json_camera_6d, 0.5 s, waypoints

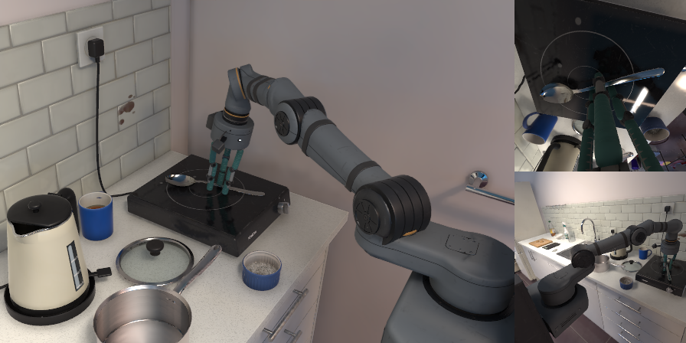R -102 35 1467, -23 83 51, 89 -2 45, 32. Base. Camera 842, 8 -87 -49
{"arm": {"position": [-0.102, 0.035, 1.467], "rotation": [-0.383, -0.560, 0.735, 0.893, -0.022, 0.449], "gripper": 0.032}, "base": [0.000, 0.000, 0.000]}

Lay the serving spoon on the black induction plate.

{"arm": {"position": [-0.102, 0.028, 1.462], "rotation": [-0.393, -0.562, 0.727, 0.890, -0.034, 0.455], "gripper": 0.038}, "base": [-0.001, 0.000, 0.000]}
